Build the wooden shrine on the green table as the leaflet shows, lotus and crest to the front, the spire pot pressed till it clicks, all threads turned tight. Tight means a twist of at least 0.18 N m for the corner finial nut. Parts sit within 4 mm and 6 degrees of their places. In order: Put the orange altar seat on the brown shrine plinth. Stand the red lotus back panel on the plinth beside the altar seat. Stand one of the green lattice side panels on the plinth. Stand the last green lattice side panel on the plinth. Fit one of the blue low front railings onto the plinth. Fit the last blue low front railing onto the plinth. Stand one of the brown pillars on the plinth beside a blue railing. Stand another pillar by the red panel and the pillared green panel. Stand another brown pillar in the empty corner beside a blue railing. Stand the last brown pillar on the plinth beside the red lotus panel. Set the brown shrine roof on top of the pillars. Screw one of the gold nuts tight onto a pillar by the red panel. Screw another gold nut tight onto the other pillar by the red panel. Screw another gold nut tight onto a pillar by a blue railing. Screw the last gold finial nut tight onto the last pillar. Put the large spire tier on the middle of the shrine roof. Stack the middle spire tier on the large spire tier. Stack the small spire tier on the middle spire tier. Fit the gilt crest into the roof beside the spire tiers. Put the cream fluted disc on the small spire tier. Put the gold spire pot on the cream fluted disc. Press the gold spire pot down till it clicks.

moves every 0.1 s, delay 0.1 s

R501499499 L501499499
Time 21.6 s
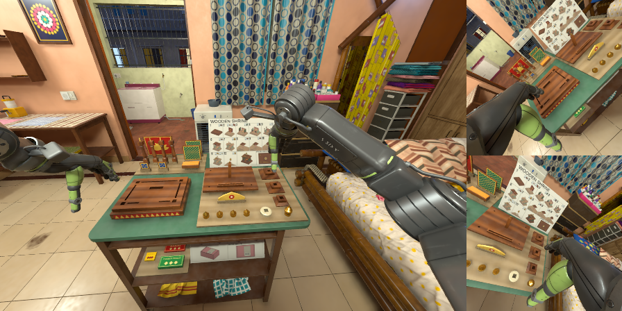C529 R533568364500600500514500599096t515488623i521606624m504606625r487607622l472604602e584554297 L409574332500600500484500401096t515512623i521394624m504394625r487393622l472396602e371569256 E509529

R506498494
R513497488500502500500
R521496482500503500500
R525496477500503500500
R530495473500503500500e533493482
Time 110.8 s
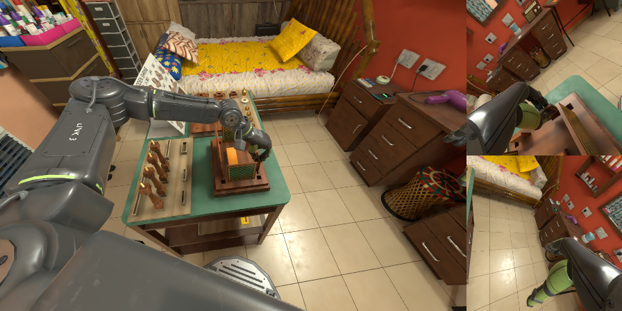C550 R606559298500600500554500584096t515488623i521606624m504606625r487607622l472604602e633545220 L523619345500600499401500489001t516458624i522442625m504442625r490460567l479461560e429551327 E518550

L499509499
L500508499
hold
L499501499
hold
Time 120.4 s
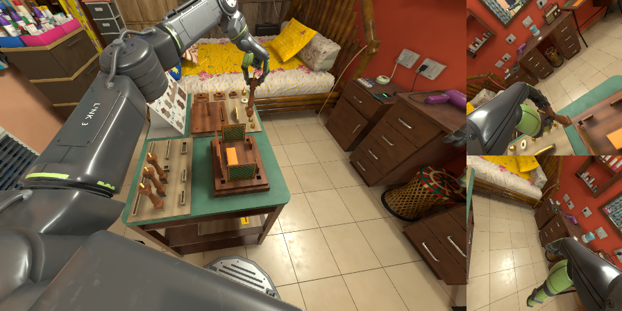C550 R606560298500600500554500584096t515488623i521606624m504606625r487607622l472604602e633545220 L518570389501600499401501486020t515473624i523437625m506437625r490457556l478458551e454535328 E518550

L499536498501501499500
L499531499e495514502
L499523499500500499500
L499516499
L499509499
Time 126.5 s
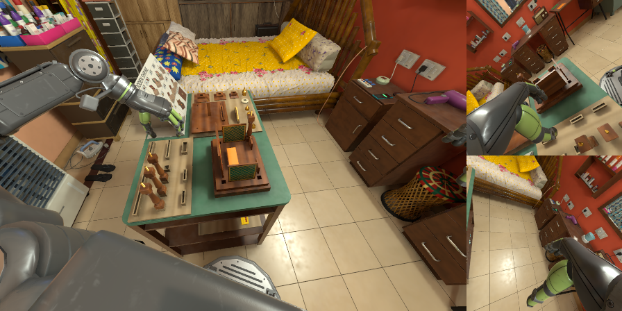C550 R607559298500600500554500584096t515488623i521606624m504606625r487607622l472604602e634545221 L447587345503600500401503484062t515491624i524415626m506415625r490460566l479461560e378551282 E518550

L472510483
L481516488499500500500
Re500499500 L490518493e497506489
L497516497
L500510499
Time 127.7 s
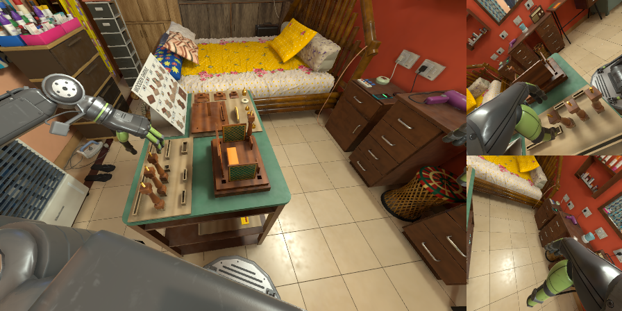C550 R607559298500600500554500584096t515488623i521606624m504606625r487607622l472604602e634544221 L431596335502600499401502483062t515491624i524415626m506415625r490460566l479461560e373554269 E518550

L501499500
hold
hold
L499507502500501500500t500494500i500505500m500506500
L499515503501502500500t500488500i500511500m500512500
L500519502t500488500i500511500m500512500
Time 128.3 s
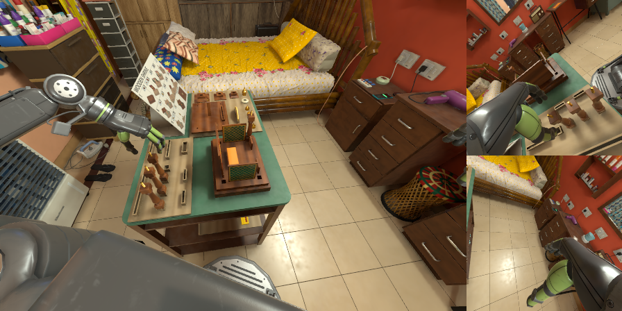C550 R607559298500600500554500584096t515488623i521606624m504606625r487607622l472604602e634544221 L431597336502600500401502484060t515491624i524416626m506416625r490460566l479461560e373554269 E518550

L500518501t500489500i500513500m500512500
L500516500t500490500i500513500m500512500
L500513499t500490500i500507500m500507500
L501507499t500492500i500507500m500505500
Lt500500499i500503499m500501499
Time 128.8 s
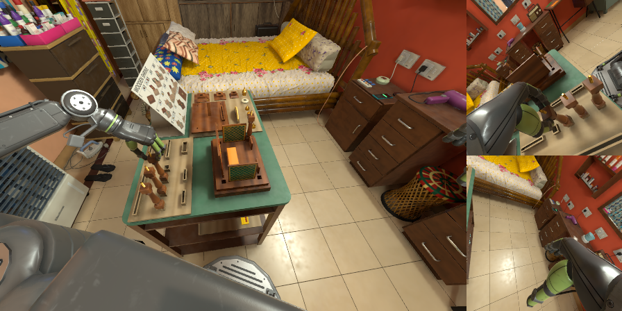C550 R607559298500600500554500584096t515488623i521606624m504606625r487607622l472604602e634544221 L431607337502600500401502485024t515474625i524435626m506435626r490460566l479461560e374554270 E518550

L500500500t501487496i499510497m499509497r500500498l500499499
L500500500t503472489i497516494m499515493r500500497l500500497
Lt504462483i497519493m499518492l501500497
Lt505462483i497519493r500500497l501500497
L500493499t504462482i497521492m499518491r500500497l501499497
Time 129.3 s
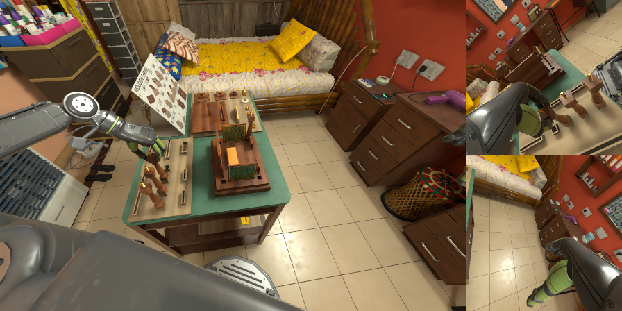C550 R607559298500600500554500584096t515488623i521606624m504606625r487607622l472604602e634544221 L431608337502600500401502485020t515472624i524437625m506437625r490460564l479461557e374553270 E518550

L500483500t504463483r500500497
L500474504t504465485i497520493m500517492r500500497l500500498
L501470510t504468487i497518493m500516493r500500497l500500498
L504473521t503471489i497517494m500515494l500500498
L506481536t503474491i497515495m499513495r500499498l500499498
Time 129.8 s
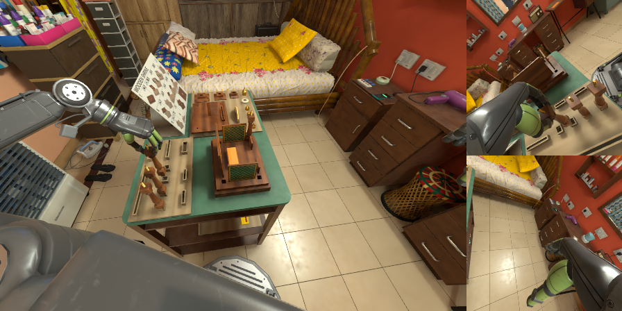C550 R607559298500600500554500584096t515488623i521606624m504606625r487607622l472604602e634544221 L431598339502600500401502485020t515472624i524437626m506437625r490460559l479460554e374553272 E518550

L508488546500500501500t502477492i498513495m500512495
L508491550t502478493i499512496m500510496r500499498l500499499
L511491549t502480493r499499499l500499499e525489543
L516490547t502478493e529488543
L524489544t502476492i498513496m499511495r499499499e532489541
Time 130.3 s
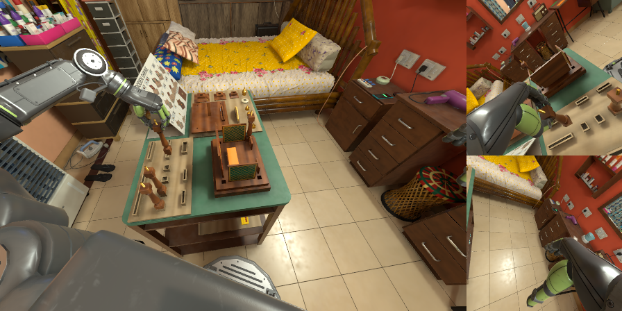C550 R607559298500600500554500584096t515488623i521606624m504606625r487607622l472604602e634544220 L435592362502600499401502485021t515472624i524437625m506437625r490459557l478459551e383550293 E518550

L532490538t503474491m499512495r500498499
L540488529501500501500i497514496
L545489519i497514495
L549490511
L551491506e527492519
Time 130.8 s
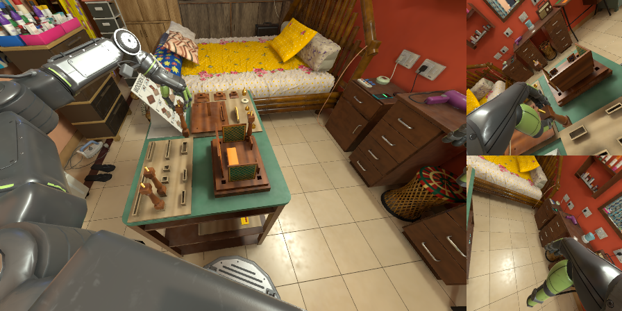C550 R606559298500600500554500584096t515488623i521606624m504606625r487607622l472604602e634544220 L452587380502600499401501485020t515472624i524437626m506437625r490457556l478459551e401545312 E518550

L548492503t503475492i498513495e525491515
L545493502
L536501501501500500500
L526512501
L514518500t503474491
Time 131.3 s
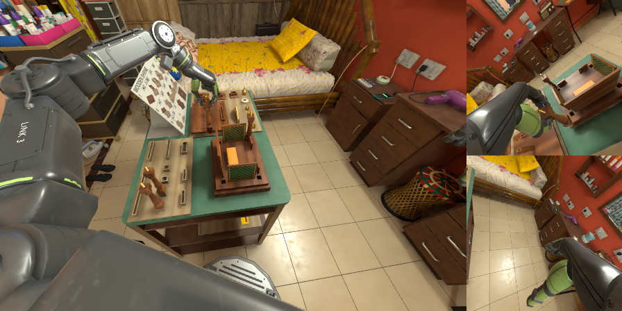C550 R606559298500600500554500584096t515488623i521606624m504606625r487607622l472604602e633544220 L477584383501600500401501486020t515473624i523437625m506437625r490457556l478459551e413542320 E518550

L505517499
L501512499
L500506499
hold
hold
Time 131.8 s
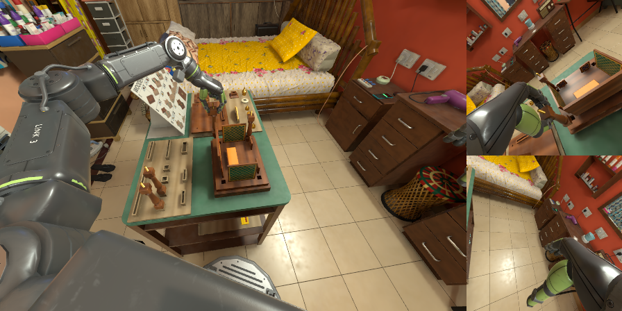C550 R606559298500600500554500584096t515488623i521606624m504606625r487607622l472604602e634544220 L481592384501600500401501485020t515473624i523437625m506437625r490457556l478459551e415545321 E518550

L499499499
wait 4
L499499498
hold
hold
hold
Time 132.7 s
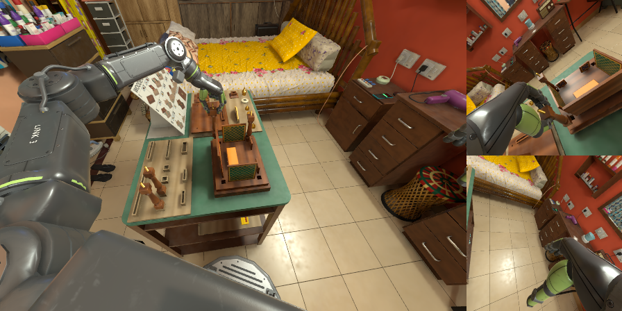C550 R606559298500600500554500584096t515488623i521606624m504606625r487607622l472604602e634544220 L481592384501600500401501485020t515473624i523437625m506437625r490457556l478459551e415545321 E518550

L504500495500500499500
L508501491
L507504491
L504507494501500499500
L501509497e499501500
L500508499
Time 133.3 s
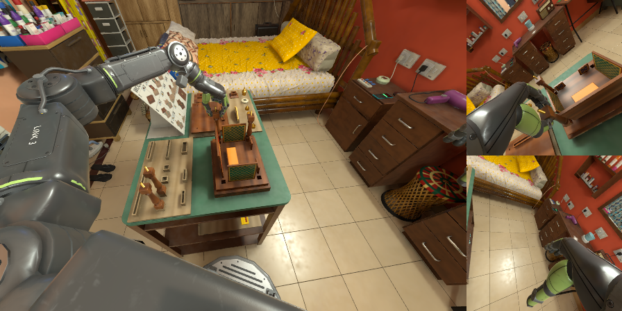C550 R606559298500600500554500584096t515488623i521606624m504606625r487607622l472604602e634544220 L484595381502600500401502485020t515473624i523437625m506437625r490457556l478459551e414546321 E518550

L500508499
L500509499
hold
hold
hold
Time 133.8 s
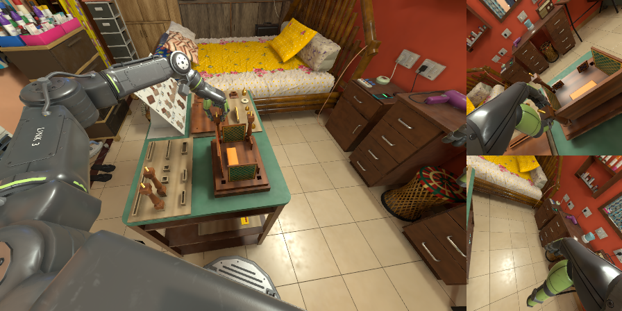C550 R606560298500600500554500584096t515488623i521606624m504606625r487607622l472604602e634544220 L484600381503600501401503485020t515473624i523437625m506437625r490457556l478459551e414548321 E518550

L500502499
L500505499
L499506499
L499505499
hold
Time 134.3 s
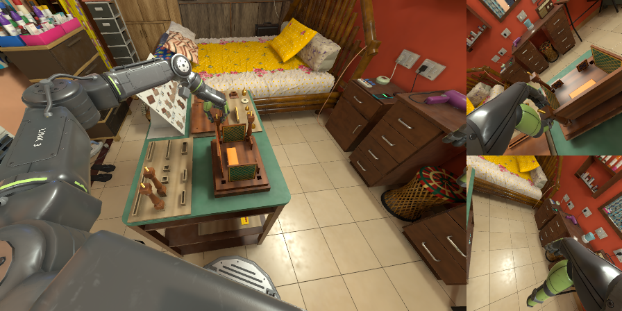C550 R606559298500600500554500584096t515488623i521606624m504606625r487607622l472604602e634544220 L484602381502600501401503485020t515473624i523437625m506437625r490457556l478459551e414549321 E518550

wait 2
Lt501486496i499507498m500506498
L500499499t500501500i500501500m500501500
Lt500502500i500498500m500498500
L499497499t500504500i500496500m500496500
L499489499t500508500i500488500m500488500r500501502l500501501
L499479500t500519500i500479500m500479500r500503503l501503503
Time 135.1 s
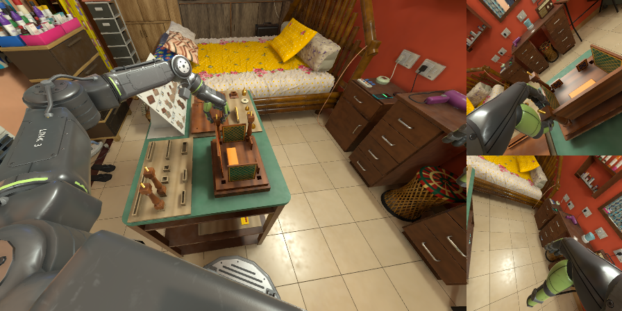C550 R606559298500600500554500584096t515488623i521606624m504606625r487607622l472604602e634544220 L484602381502600501401503485025t515475624i523436626m506436625r490457556l478459551e414549321 E518550

L499470499t500514500i500483500m500483500r500502506l500502505
L497465497r500501504
L488467488t500501500l500500502e488485492
L479474477r500500502l500499503e475489484
L471486468e465495476
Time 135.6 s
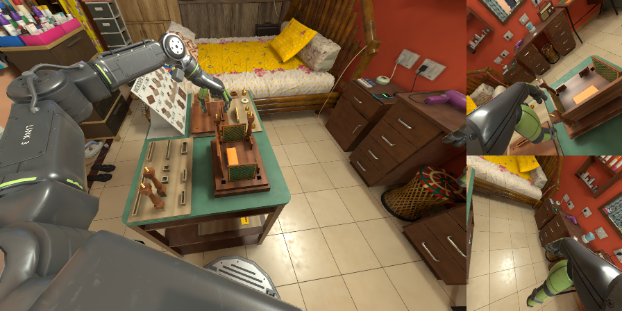C550 R606560298500600500554500584096t515488623i521606624m504606625r487607622l472604602e633544220 L482588379503600501401503486061t515491624i523416626m506415625r490459562l478461556e411543319 E518550

L466497462r500500502
L464502459499499500500r500500502l501500501
L465501460r500500502
L466502460r500500502
L466502460l500501501
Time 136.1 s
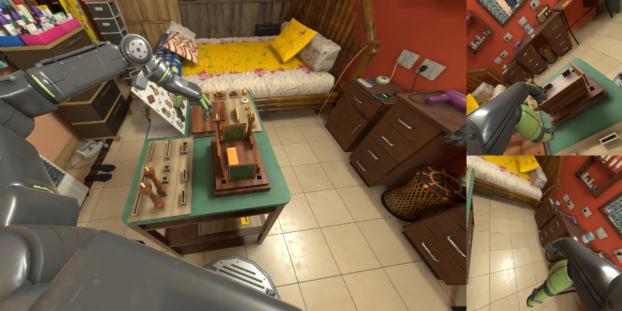C550 R607559298500600500554500584096t515488623i521606624m504606625r487607622l472604602e634544220 L467584362503600501401503485061t515491625i523415626m506415625r490460564l478460559e391544303 E518550

L466502460499500500500
L466502460
L465502460
L466502460
L469502463498500500500
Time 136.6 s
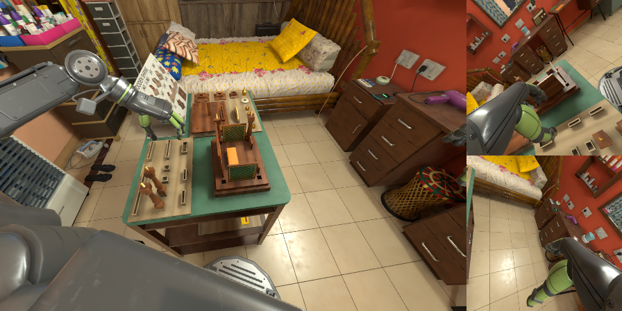C550 R607559298500600500554500584096t515488623i521606624m504606625r487607622l472604602e634544220 L449586340503600501401503484061t515491625i523415626m506415625r490460566l478461560e377551280 E518550

L472503467e492514462
L478510474
L485517482
L492519490
L498515496
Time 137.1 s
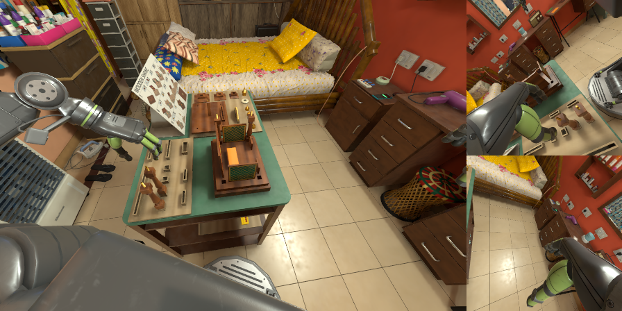C550 R607559298500600500554500584096t515488623i521606624m504606625r487607622l472604602e634544221 L434591323503600500401503484061t515491625i523415626m506415625r490460566l478461560e372558260 E518550

L500509500
L500504500
L500501500
hold
hold
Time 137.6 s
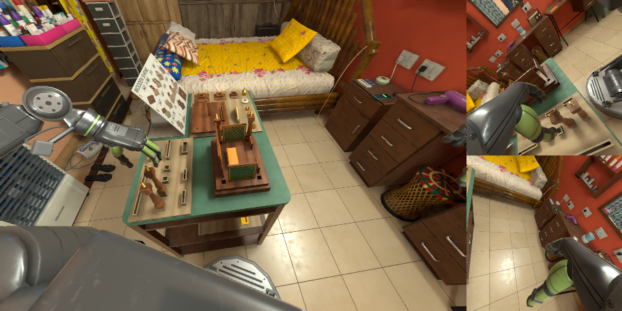C550 R607559298500600500554500584096t515488623i521606624m504606625r487607622l472604602e634544221 L433596322502600500401502484061t515491625i523415626m506415625r490460566l478461560e372558258 E518550

hold
hold
L501500501
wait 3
L500507500500501500500t500488500i500511500m500512500
L499516501
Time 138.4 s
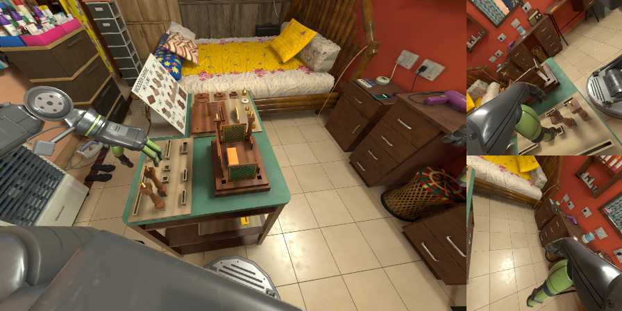C550 R607559298500600500554500584096t515488623i521606624m504606625r487607622l472604602e634544221 L433596322502600500401502484060t515491625i523416626m506415625r490460566l478461560e372558258 E518550

L499520501501501501500t500489500i500511500m500512500
L500520500501501500500t500490500i500513500m500512500
L501517499t500490500i500512500m500512500
L501514499t500490500i500507500m500506500
L501508499t500499500i500504500m500504500
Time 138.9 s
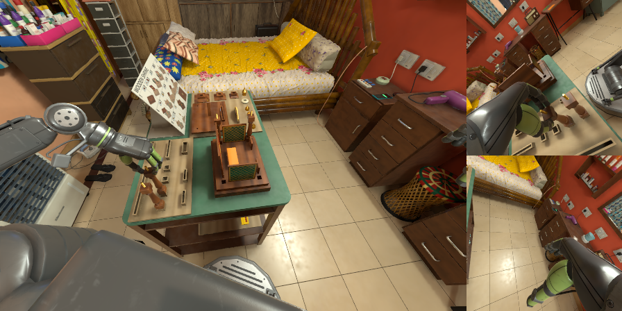C550 R607559298500600500554500584096t515488623i521606624m504606625r487607622l472604602e634544221 L433607322502600500401502486024t515474625i524435626m506436626r490460566l478461560e372557258 E518550

Lt502486496i499508498m500507497r500500499l501500499
Lt503472489i498516494m499514493r500500497l501500497
L500499500t504465485i497517493m499516492
L500497500t503469488i498515494m499514493r500500497
L500488500t504467487i498518494m500516493r500500497l501499497
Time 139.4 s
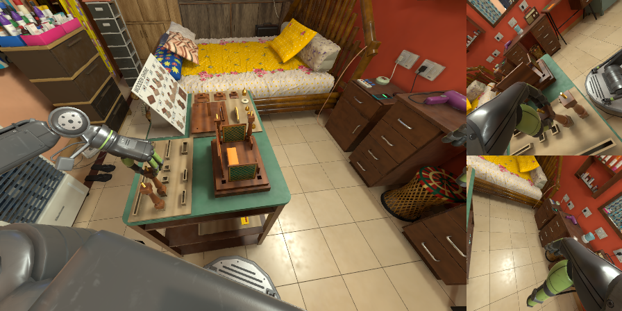C550 R607559298500600500554500584096t515488623i521606624m504606625r487607622l472604602e634544221 L433608322502600500401502486020t515472624i523437625m506437625r490460563l479461557e372557258 E518550

L501478500e500503500
L506470499t503469488i497517494m500515494r500500497e501502505
L513466497t503473490i497515495m499514494r500500497l500500498e501501508
L527469494t503477492i497512496m498512495l500500498
L539474493t503480494i498511497m498510496r500499497l500500498
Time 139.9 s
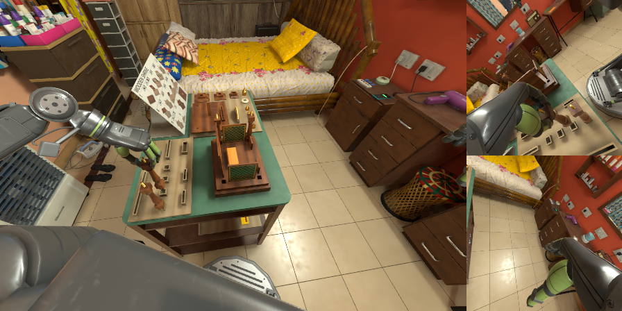C550 R607559298500600500554500584096t515488623i521606624m504606625r487607622l472604602e634544221 L437595321502600500401502486020t515472624i524437626m507437625r490460559l479460553e372558259 E518550

L545477492500499501500t503482495i498510497l500499498
L548477491m500509497
L549478491t502483495i498510497m500508497r499499499
L548478493500500499500l500499500
L548478496t502481495m499509497r499498499
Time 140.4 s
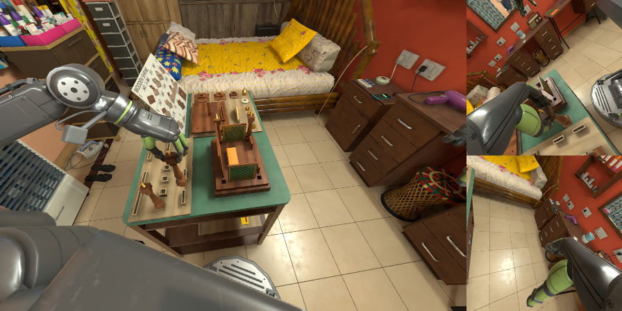C550 R607559298500600500554500584096t515488623i521606624m504606625r487607622l472604602e634544221 L462583317501600500401501485021t515473625i524437626m507437626r490459556l479459551e375552276 E518550

L549477499t502481494m499509496
L548477502t502480494i499511496e529474544
L549477505501499499500
L547478508t502479493m500510496
L547477511t502477492i498512496
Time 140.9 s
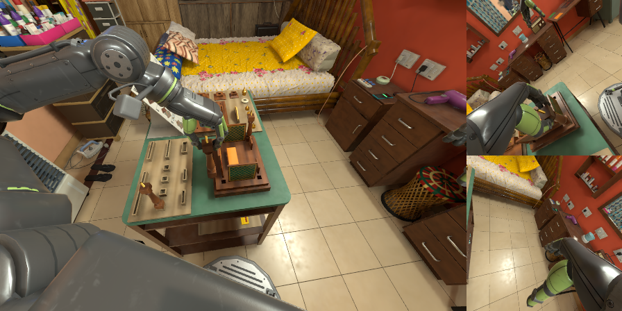C550 R607559298500600500554500584096t515488623i521606624m504606625r487607622l472604602e634544220 L488571318502600500401502485021t515473625i524437626m506437625r490457556l478458551e389539300 E518550

L546477515t502475492i498513496m500511495
L545478517
L544479519t502474492m499512495e544480522
L543483519t503475492m499511495e542481517
L542497518t503477493i497512496
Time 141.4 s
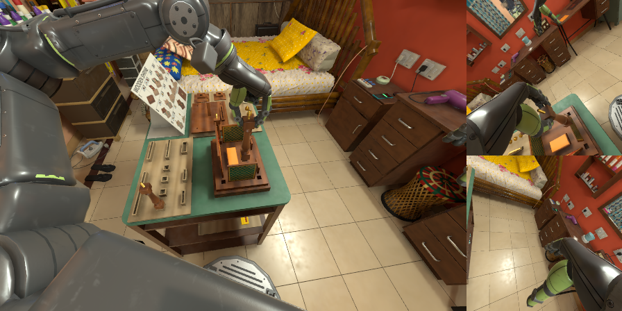C550 R606559298500600500554500584096t515488623i521606624m504606625r487607622l472604602e633544220 L512559328502600499401502485020t515473624i525438626m507437625r490457556l478458551e412528316 E518550

L538513516
L525529511t502478493i498511496m499510496
L512540506t502479493
L503545502e502517506
L499542499t502478493e499515504
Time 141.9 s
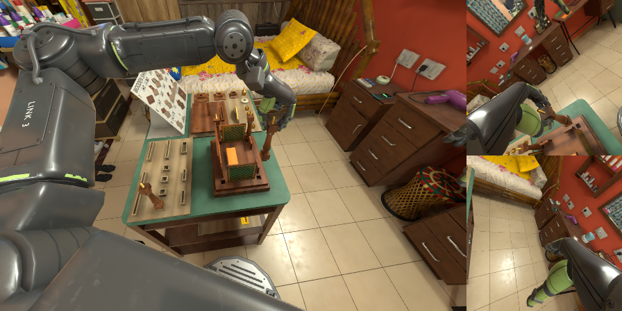C550 R606560298500600500554500584096t515488623i521606624m504606625r487607622l472604602e633544220 L527572334502600499401501485021t515473624i524438626m507437625r490457556l478458551e427529323 E518550

L498537499t503476492i498512496
L499532499t503475492m499511495
L499525499
L499517499
L498509499
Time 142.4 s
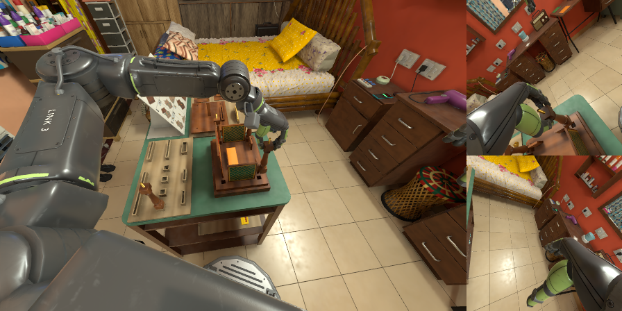C550 R606559298500600500554500584096t515488623i521606624m504606625r487607622l472604602e633544220 L527590334502600500401502485020t515473624i524438625m506438625r490457556l478458551e428537325 E518550

L499503499
hold
hold
L498499500
L498499500500501500500
hold
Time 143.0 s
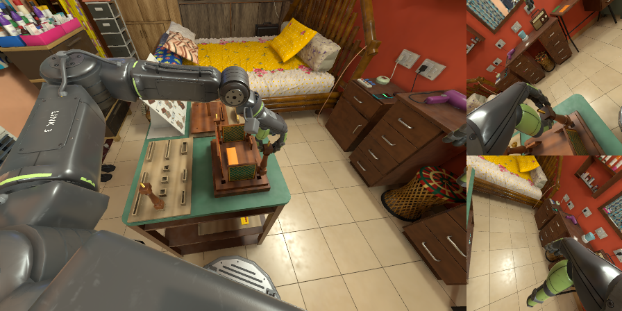C550 R606559298500600500554500584096t515488623i521606624m504606625r487607622l472604602e633544220 L528592334502600500401502484020t515473624i524438625m506438625r490457556l478458551e428538325 E518550

hold
hold
hold
L498499498
hold
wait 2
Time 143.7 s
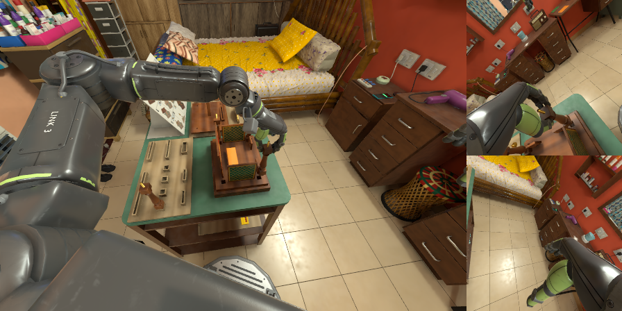C550 R606559298500600500554500584096t515488623i521606624m504606625r487607622l472604602e633544220 L527592334502600500401502485020t515473624i524438625m506438625r490457556l478458551e427538325 E518550

L497504499
L495510499500501499500
L495512499
L498510499
L499508499
L499508499e503502501
